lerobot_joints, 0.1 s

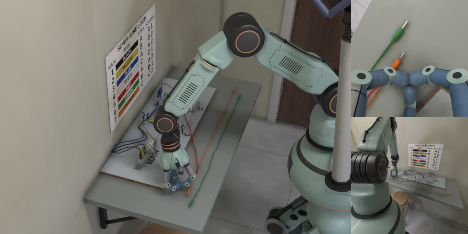R joints -28 42 98 12 43 12, 380 278 23, -24 10 -97, 97 13 -22, 5, tips 0 -9 131, 9 3 131, -11 7 131. Torso joints 274. Base. Camera -15 1445 1254, 26 -75 -61, -94 -35 2
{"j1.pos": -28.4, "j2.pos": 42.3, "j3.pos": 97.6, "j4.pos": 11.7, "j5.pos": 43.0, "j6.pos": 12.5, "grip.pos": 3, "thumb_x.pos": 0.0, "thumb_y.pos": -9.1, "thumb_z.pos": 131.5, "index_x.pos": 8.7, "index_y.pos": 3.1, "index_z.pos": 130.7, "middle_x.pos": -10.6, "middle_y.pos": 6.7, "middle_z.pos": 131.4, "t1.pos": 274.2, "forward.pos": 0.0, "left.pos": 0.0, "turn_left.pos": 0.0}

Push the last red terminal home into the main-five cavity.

{"j1.pos": -25.2, "j2.pos": 44.2, "j3.pos": 94.2, "j4.pos": 17.0, "j5.pos": 49.2, "j6.pos": 25.3, "grip.pos": 0, "thumb_x.pos": 0.0, "thumb_y.pos": -5.7, "thumb_z.pos": 129.3, "index_x.pos": 3.7, "index_y.pos": 2.8, "index_z.pos": 127.8, "middle_x.pos": -4.3, "middle_y.pos": 2.7, "middle_z.pos": 127.5, "t1.pos": 274.2, "forward.pos": 0.0, "left.pos": 0.0, "turn_left.pos": 0.0}
